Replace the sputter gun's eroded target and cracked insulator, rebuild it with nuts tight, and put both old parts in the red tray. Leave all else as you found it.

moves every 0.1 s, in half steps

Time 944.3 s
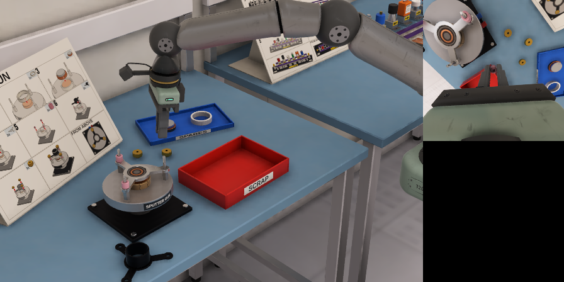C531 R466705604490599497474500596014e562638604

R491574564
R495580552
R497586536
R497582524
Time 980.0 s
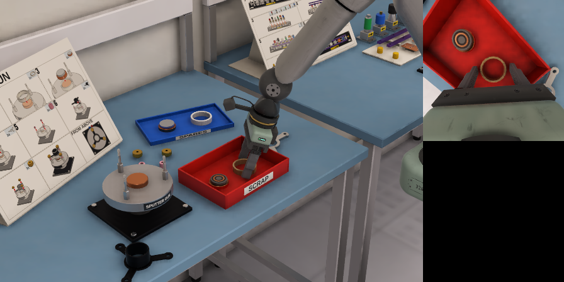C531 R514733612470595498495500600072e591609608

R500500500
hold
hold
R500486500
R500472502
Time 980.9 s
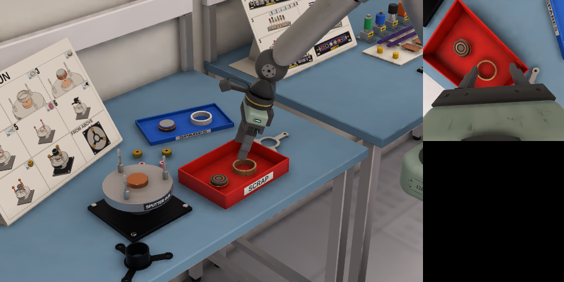C531 R512724617469595499497500600072e595606609

R464486587500506500500
R462494589500506500500
R460500591500508500500
R460504591500508500500
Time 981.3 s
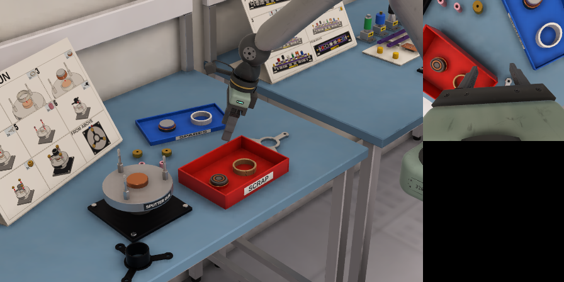C531 R502722639470595501503500600072e590610617

R462506591500508502500
R462508591500510502500
R462510591502508500500
R462512587502506500500
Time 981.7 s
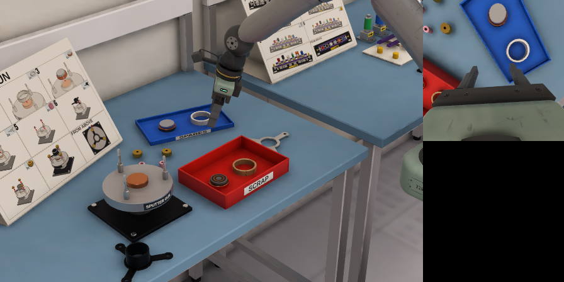C531 R494724659470595503509500600072e582617626

R466514579500506502500
R472514567500504502500
R481512546500504500500
R489508526
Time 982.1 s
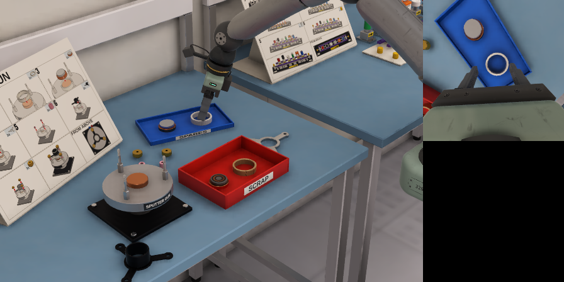C531 R489727672470595503512500599072e576624634

R494504510
hold
hold
hold
R498508504
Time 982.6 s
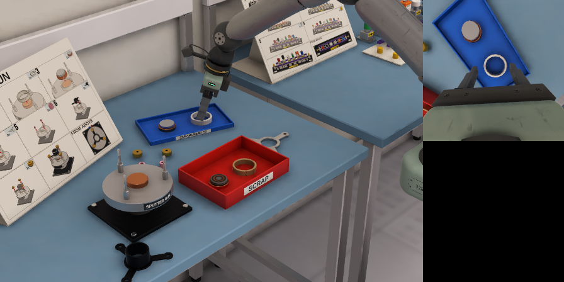C531 R488727673469595504512500599072e575625635

R494514508
R494522506
R498524502
R500520500
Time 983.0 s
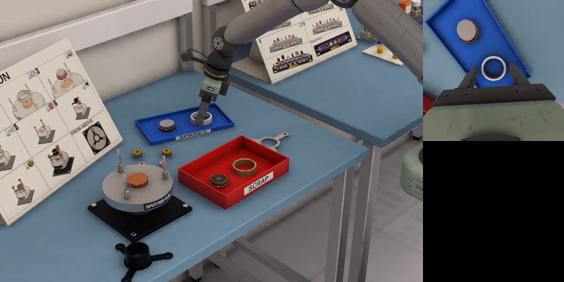C531 R487731674470595504512500599072e573628636

R500512500
R500506498
hold
hold
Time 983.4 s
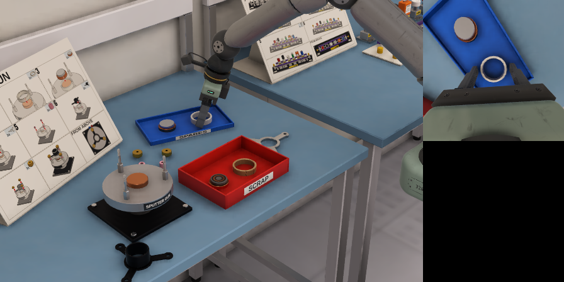C531 R487733674470595504512500599072e572629636

R500498500500500500460
R500498500500500500460
R500500500500500500460
R500500500500500500490
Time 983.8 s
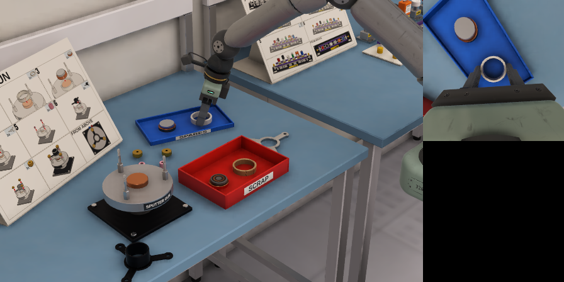C531 R487733674470595504512500599057e572628636

R500500500500500500490
R500500500500500500490
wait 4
R496490492500498500500
R494480480
R487466458500496500500
